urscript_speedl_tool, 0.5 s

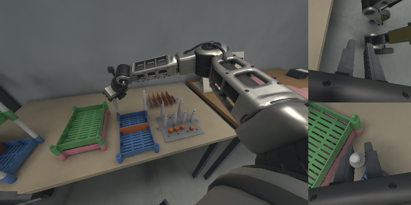R -220 311 446, -52 77 37, 57 0 82, 17. L -294 314 40, 55 82 15, 26 0 -97, 16. Base. Head -30 37. Camera 470, 0 61 80, 100 0 0

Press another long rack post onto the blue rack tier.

speedl(in_tool([-0.030, -0.002, 0.046, 0.00, 0.00, 0.00]), a=5) # right
rq_move(255) # right
speedl(in_tool([0.000, 0.000, 0.000, 0.00, 0.00, 0.00]), a=5) # left
rq_move(219) # left
set_base([0.000, 0.000, 0.000])
set_head([0.00, 0.00])
